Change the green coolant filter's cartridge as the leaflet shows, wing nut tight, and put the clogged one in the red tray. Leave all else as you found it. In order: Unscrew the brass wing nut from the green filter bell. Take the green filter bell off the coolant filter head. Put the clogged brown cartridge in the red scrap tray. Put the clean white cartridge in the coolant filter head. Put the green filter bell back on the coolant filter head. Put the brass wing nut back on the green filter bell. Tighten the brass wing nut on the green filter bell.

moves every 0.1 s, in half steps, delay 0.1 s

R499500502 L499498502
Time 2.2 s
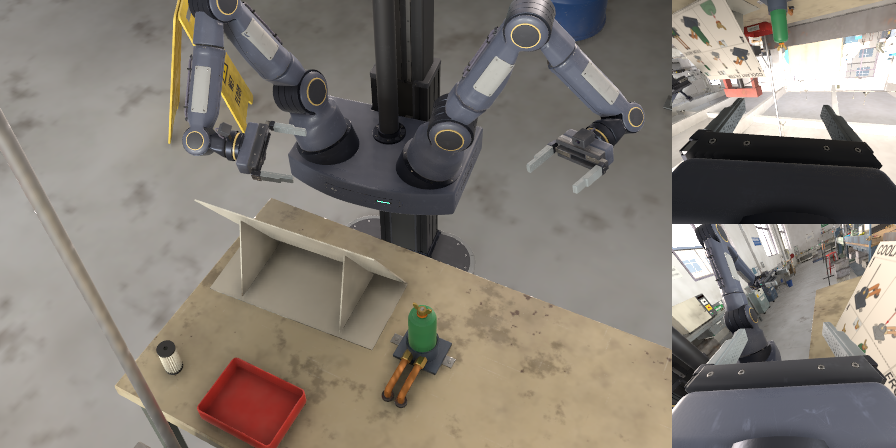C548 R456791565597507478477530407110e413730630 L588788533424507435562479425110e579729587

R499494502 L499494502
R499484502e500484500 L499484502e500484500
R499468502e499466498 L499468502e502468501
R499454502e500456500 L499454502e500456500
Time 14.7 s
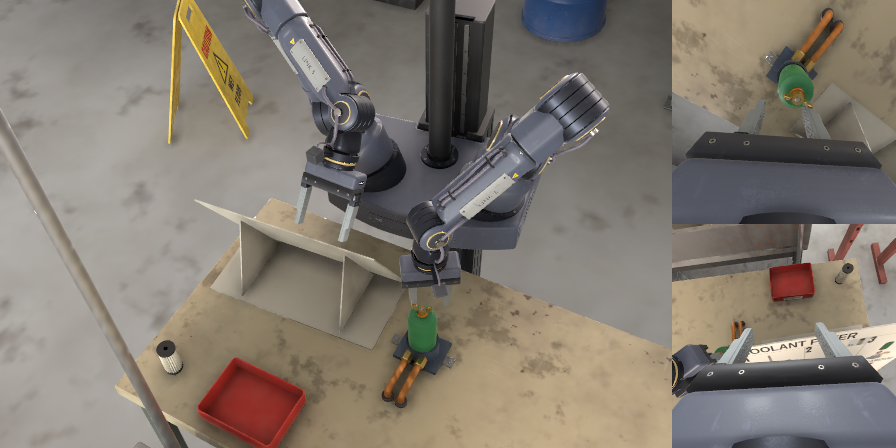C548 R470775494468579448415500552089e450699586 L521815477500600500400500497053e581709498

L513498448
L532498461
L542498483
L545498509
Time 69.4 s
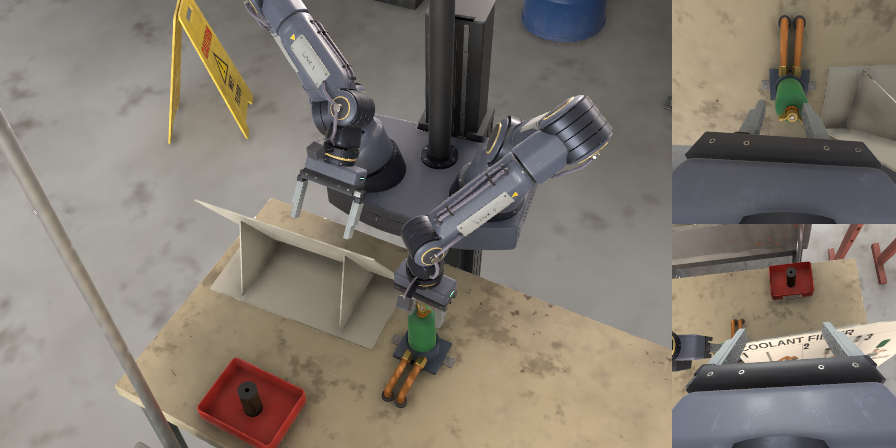C548 R470774496468579448414500551109e451698589 L519815470500600500417500555052e582715491

L548498516
L546498492
L531500471
L518500457
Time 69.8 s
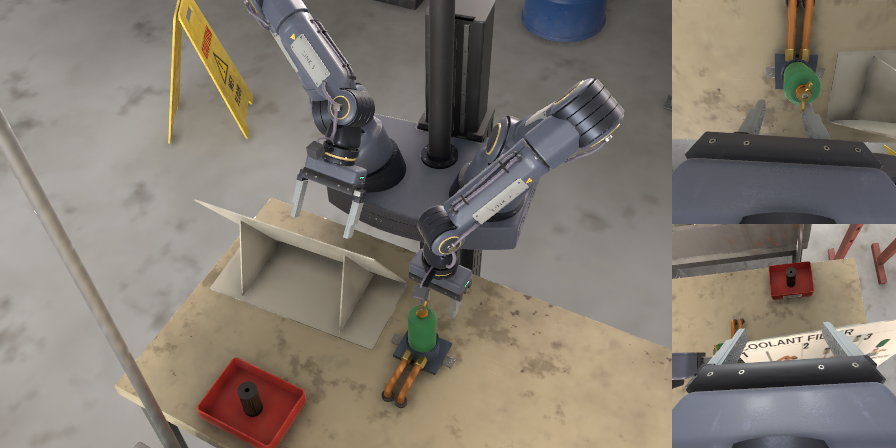C548 R470774496468579448414500551109e451698589 L527815474500600500417500556053e587712496

L495500451
L476500454
L460500466
L454498487e472518473
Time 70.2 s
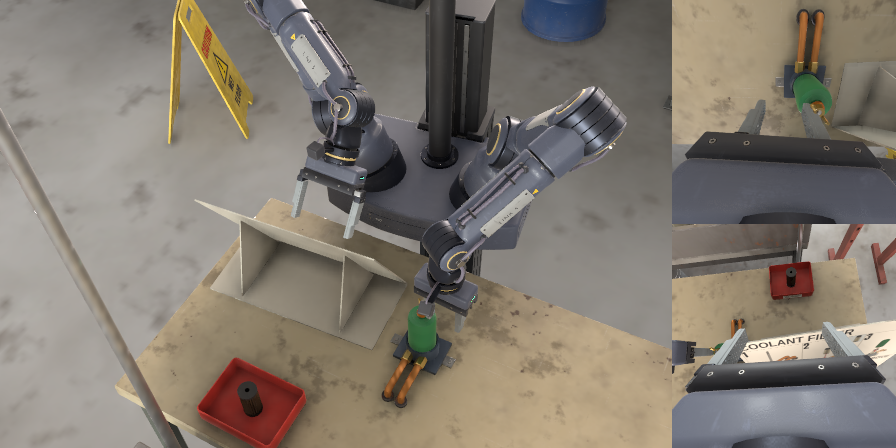C548 R470774496468579448414500551109e451698589 L527815465500600501417500556052e587715492

L457498511
L467498530
L483498545
L502498552
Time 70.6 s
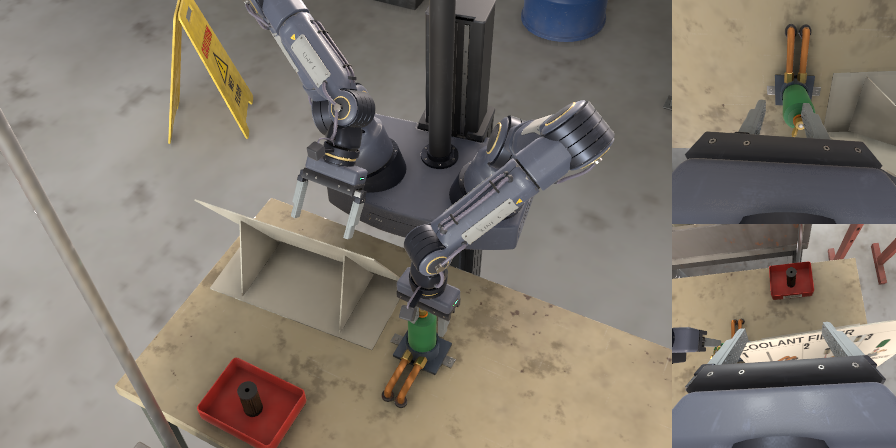C548 R470774496468579448414500551109e451698589 L519815465500600500417500556052e582717489

L526500549
L540500541
R501498502 L547500518
L545498494
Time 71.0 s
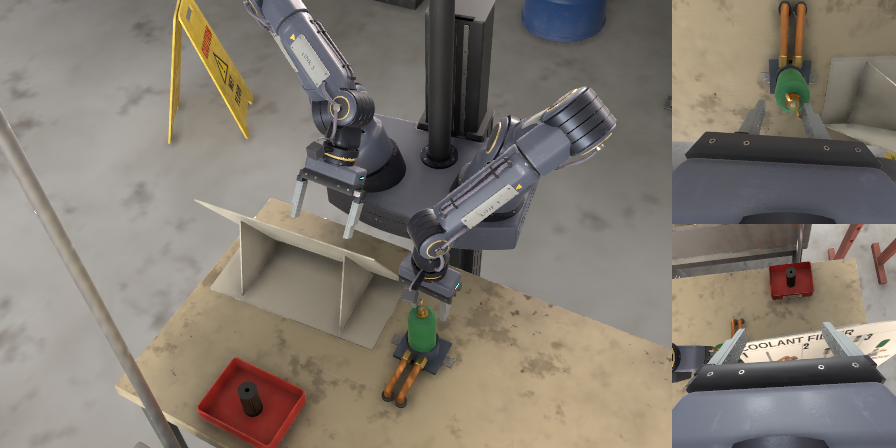C548 R470774496468579448414500551109e451698589 L522815474500600500417500556052e584713494

L533500472
L520500460
L499500452
L480500453
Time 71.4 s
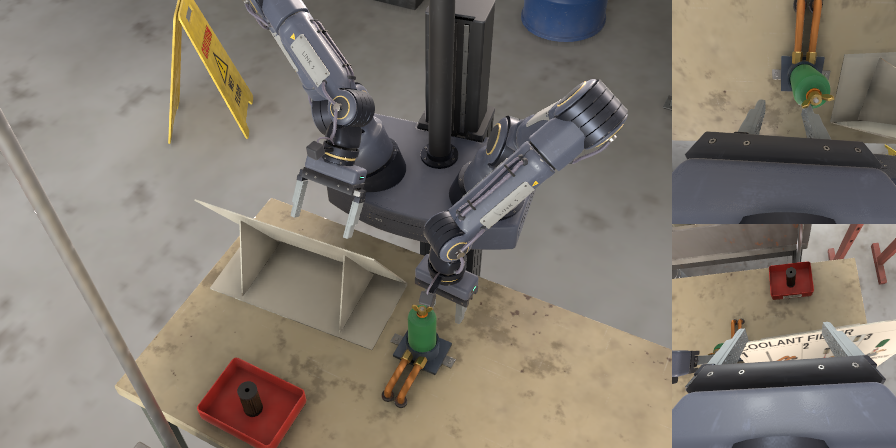C548 R470774496468579448414500551109e451698589 L528815470500600500417500556053e588712495

L462498464e476524466
L454498479
L466498482
L478498481
